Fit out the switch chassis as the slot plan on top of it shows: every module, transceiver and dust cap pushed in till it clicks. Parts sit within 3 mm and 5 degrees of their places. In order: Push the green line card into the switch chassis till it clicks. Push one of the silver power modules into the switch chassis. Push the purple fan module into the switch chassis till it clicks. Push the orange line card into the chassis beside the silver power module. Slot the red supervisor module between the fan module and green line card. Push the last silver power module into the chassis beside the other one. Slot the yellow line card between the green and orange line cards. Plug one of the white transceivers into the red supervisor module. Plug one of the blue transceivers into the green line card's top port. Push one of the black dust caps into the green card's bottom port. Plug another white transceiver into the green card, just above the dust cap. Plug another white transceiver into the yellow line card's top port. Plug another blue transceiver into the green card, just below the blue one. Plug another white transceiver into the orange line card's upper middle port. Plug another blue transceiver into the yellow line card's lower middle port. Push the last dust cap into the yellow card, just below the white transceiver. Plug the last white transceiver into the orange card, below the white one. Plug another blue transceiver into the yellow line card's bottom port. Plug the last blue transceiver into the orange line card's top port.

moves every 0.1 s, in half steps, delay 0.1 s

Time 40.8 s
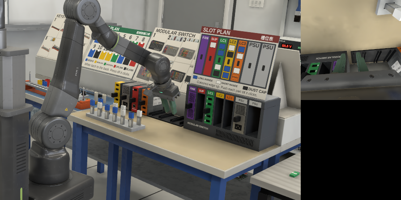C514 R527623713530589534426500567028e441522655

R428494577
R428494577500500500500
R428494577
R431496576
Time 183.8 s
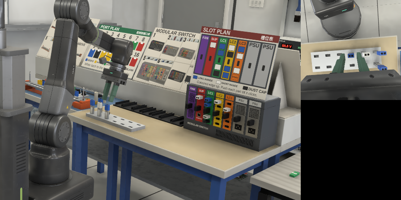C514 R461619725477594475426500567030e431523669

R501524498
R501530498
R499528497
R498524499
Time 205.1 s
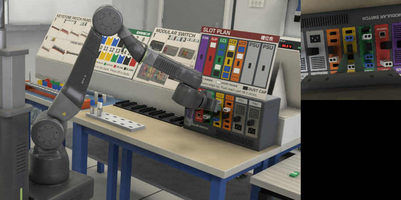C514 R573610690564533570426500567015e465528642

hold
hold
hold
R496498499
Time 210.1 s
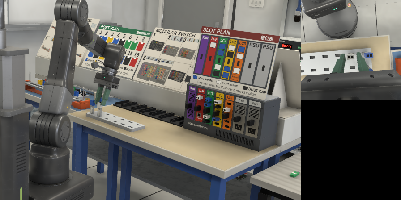C514 R452626733477594475426500567030e429525676

hold
hold
R499500497502500501470
hold
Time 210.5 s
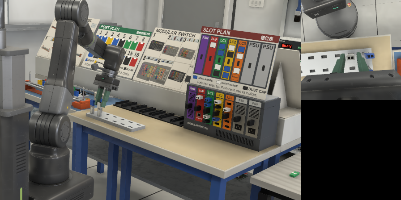C514 R452628733477594475426500567030e430525676

hold
hold
hold
hold
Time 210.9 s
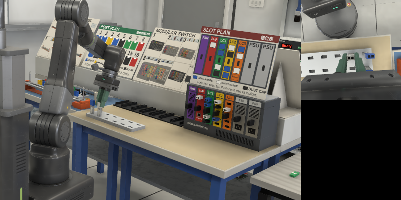C514 R452628733477594475426499567018e430525676

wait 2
R501474498
R502452497
R518450488506500495500
R536462476510500490500
R558480462516500484500
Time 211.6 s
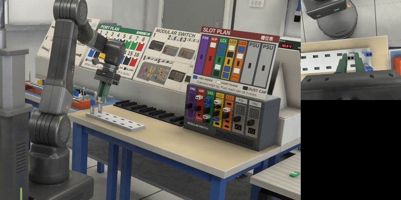C514 R454621732478595477426499567018e429524672

R576498453522500479500
R586506445526500476500
R590506443527500475500
R593506442528500473500
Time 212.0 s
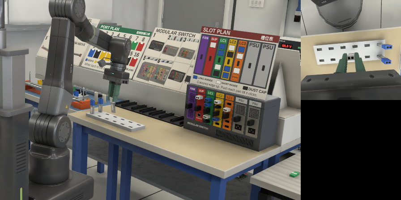C514 R469619723491599491426499567018e428520659

R593506442528500473500
R593506442528500473500
R593506442526500472500
R593504442526500472500
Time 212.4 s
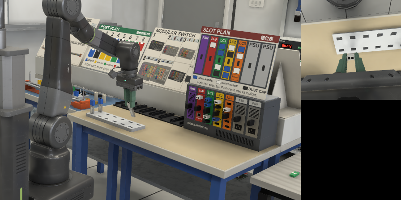C514 R489621711509599512426499567018e425518647

R593504442528500473500
R593504442528500473500
R594502441526500472500
R594502441526502472500
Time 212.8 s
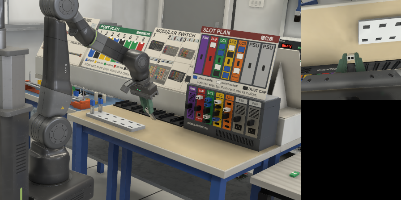C514 R508622699527591532426499567018e424518642

R593502442527502475500
R591502441527500475500
R591502441527500475500
R591500441527500475500
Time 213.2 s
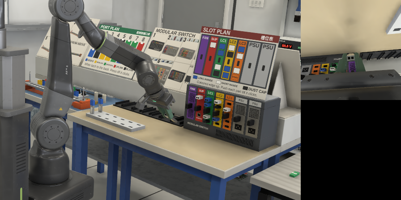C514 R528622687543576549426499567018e431519643

R591500441527500475500
R590498443528500473500
R587496443528500473500
R579496448524500475500
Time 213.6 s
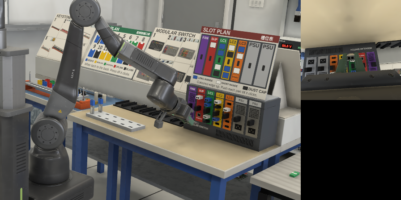C514 R548623674555556562426499567018e449522639

R571496459522500479500
R565496486516500484500
R558498511510500490500
R544498525
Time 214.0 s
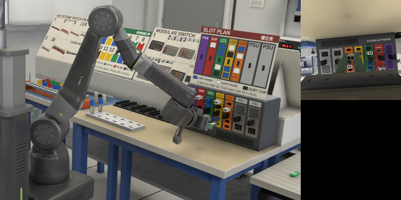C514 R564622666562537569426500567018e466529632

R528498526
R512498518
hold
hold
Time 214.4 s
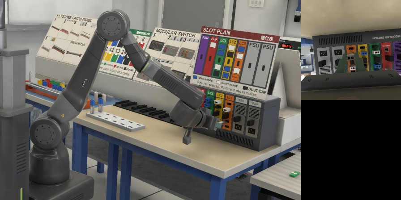C514 R571622670563535570426500567018e471531634

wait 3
R496498502
hold
hold
R497500501
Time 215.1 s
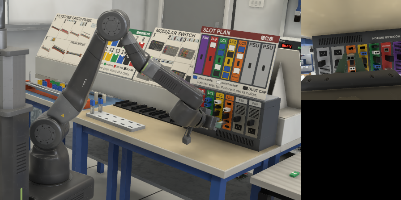C514 R571622670563535570426500567018e471531634

hold
hold
R502498504503500499500
R504498508
R506498509
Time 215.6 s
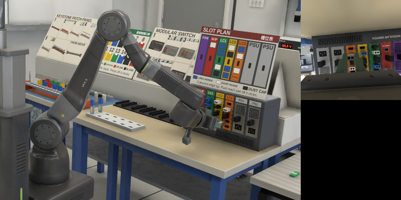C514 R571622671563534570426500567018e471531634

R506498509
R506498509
R506498509
R506498509
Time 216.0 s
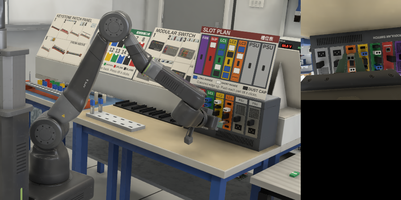C514 R573622673563534570426499567018e472532635

R506500509
R506500509
R504498508
R506498509
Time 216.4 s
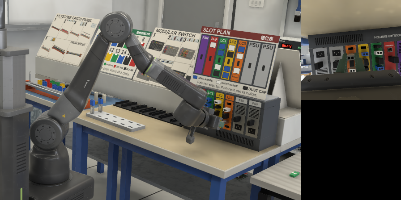C514 R575622675563534570426500567018e473532635

R506498509
R506500509501500498500
R506498509
R506498509
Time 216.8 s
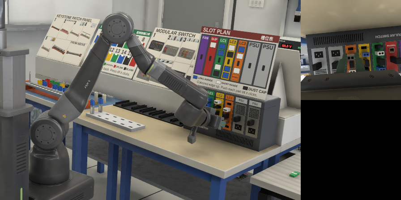C514 R576622676563533570426500567018e474533636

R505498511
R504498508
R506498509
R507500512
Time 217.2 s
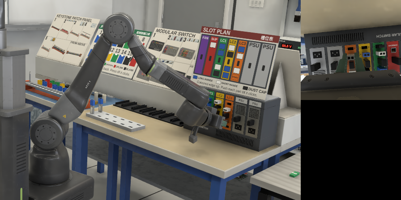C514 R578622678563533570426500567018e475533637

R507500512
R507500512
R508498513
R510500514
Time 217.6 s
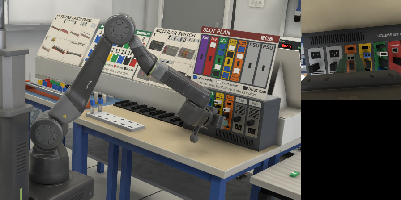C514 R579622679563533570426500567018e476534637

R511500515
R511500515
R510500514
R510500514
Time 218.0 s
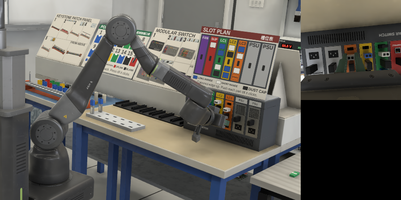C514 R581622681563533570426500567018e477535638

R509500516
R509500516
R510500514
R507500512
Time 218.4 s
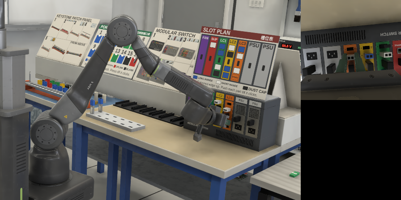C514 R582622683563533570426500567018e478535639

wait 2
R503500507
R499500504500500500514
R498500503500500500512
hold
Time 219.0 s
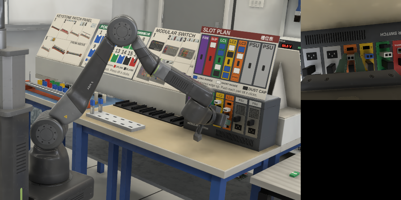C514 R582622683563533570426500567018e478535639

hold
R495498497
R480498479
R463498462
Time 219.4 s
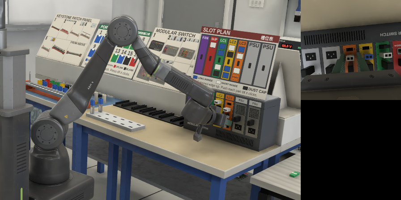C514 R582622683563533570426500567030e478535639

R448496459497500501500
R438498470494500505500
R432498500488500511500
R426500530483500515500
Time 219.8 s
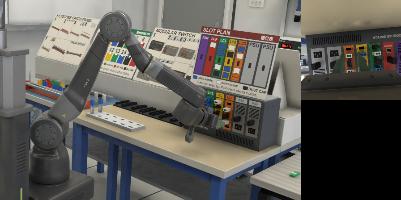C514 R572622676563536569426500567030e471531636

R418500553476500520500
R409498559474500524500
R407496562473500525500
R405498561473500525500
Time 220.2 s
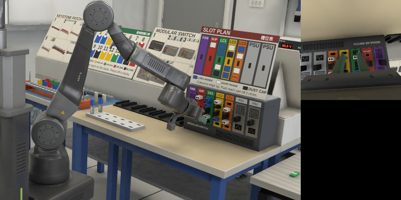C514 R555622685556554562426500567030e454524643

R405498561474500524500
R405496561474500524500
R405496561474500524500
R406498559471500524500
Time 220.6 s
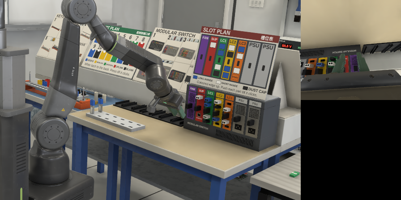C514 R535622698545574550426499567030e438520647

R406496559471502524500
R404496558474502524500
R404496558474500524500
R404496558473500525500
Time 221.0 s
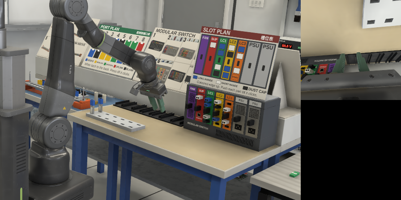C514 R514621711531589533426500567030e430519649

R403494560475500526500
R403494560475500526500
R404494558475500526500
R404494558475500526500
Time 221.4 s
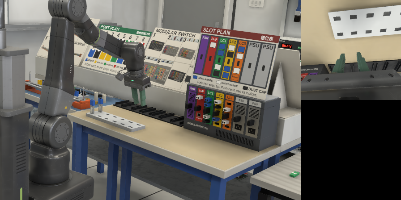C514 R494620723514598515426501567030e429520655

R403492560475500526500
R402492559475500526500
R402492559475500526500
R404492558475500526500
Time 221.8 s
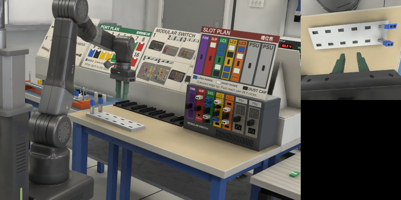C514 R473618736497600496426501567030e430522666

R413494552476500525500
R426498544480500523500
R447506532486502517500
R469514520492502512500
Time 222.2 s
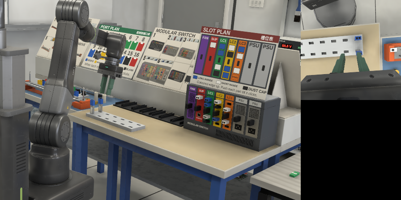C514 R455617747482596478426501567030e430527681

R487512508
hold
hold
hold
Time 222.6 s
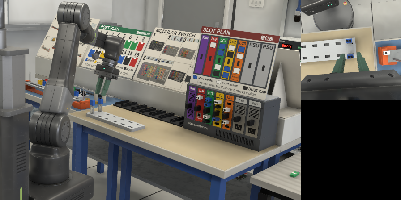C514 R451619750477594475426500568030e430529685

hold
hold
R501498496
hold
R502498497
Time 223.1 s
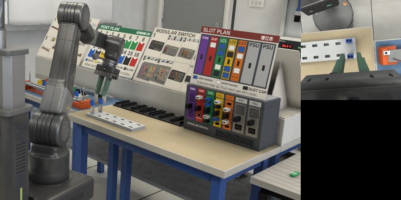C514 R451619750477594475426500568030e430529685

hold
hold
hold
R499512497
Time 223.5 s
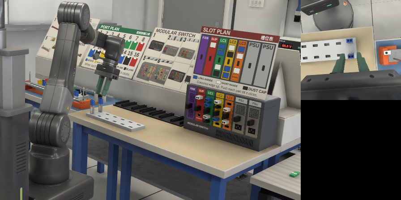C514 R451619750477594475426500568030e430529685

R499526497
R499530497
R499526497
R499522497
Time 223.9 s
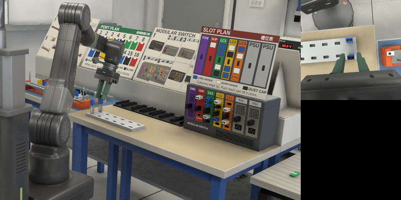C514 R451624749477594475426500568030e430530687

R498518499
R498510499
hold
R501500498
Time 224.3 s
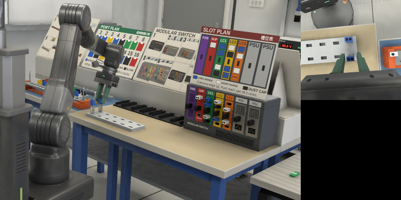C514 R451628750477594475426500568030e431531688

R501500498500498500470
hold
R499498497500500500500
hold
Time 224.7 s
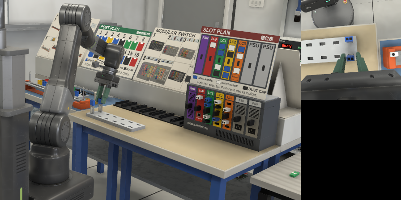C514 R451628750477594475426500567019e431531688

hold
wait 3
R499474497
R502452497501500498500
R517450485506500495500
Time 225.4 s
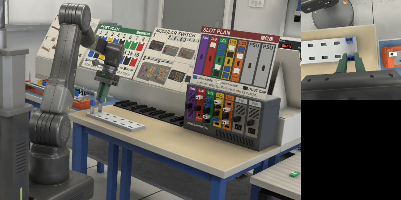C514 R451625749477594475426500567018e430531687

R535464473511500491500
R555484458517500485500
R571502446522500479500
R581510439526500476500
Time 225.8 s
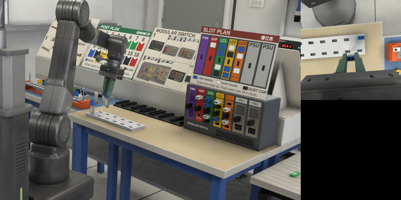C514 R458619745483597482426500567018e430526678

R584510437527500475500
R586510435528500473500
R587512433528500473500
R587510433528500473500
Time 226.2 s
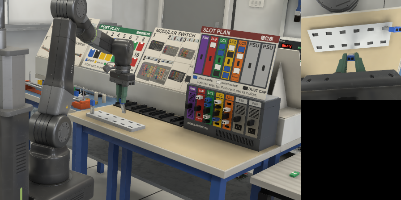C514 R478622730503600504426499567018e429521662

R586510435526500472500
R586508435525500474500
R587508436527500475500
R587508436528500473500
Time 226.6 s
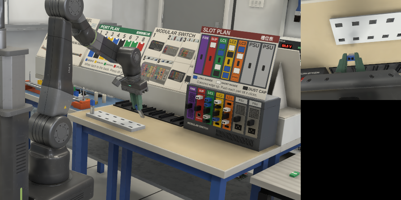C514 R497624716521595524426499567018e427519650

R586508435528500473500
R586506435528500473500
R586506435527502475500
R579506438524502475500
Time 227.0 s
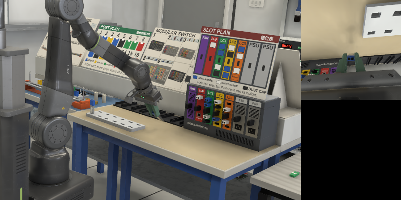C514 R515625702537582543425499567018e428518645

R574506442523502477500
R573506443522500479500
R573504443522500479500
R574502444525500478500
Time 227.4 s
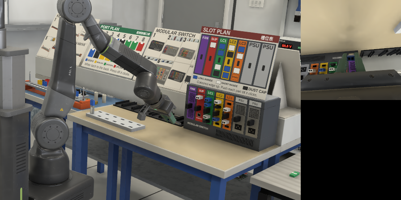C514 R531627690550567555426500567018e436519645

R577502441526498476500
R581500439527498475500
R574500444524500475500
R566500460519500479500
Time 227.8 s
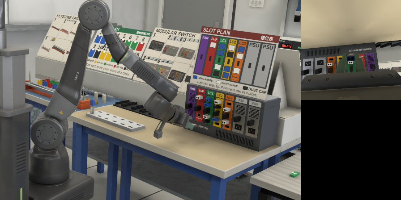C514 R548628677559546566426499567018e454524639

R560500490515500486500
R553500514510500492500
R540498527
R523498523
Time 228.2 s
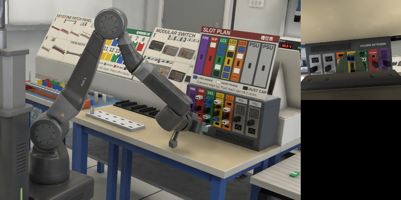C514 R561628676562534570426499567018e469530635

R508498513
hold
hold
hold
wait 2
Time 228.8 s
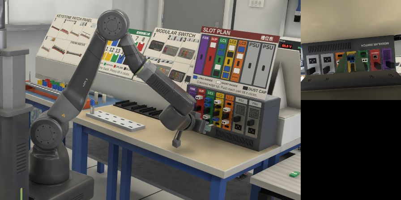C514 R563628678563534570426499567018e470531636

R496498502
hold
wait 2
R499498502501500498500
R502498504
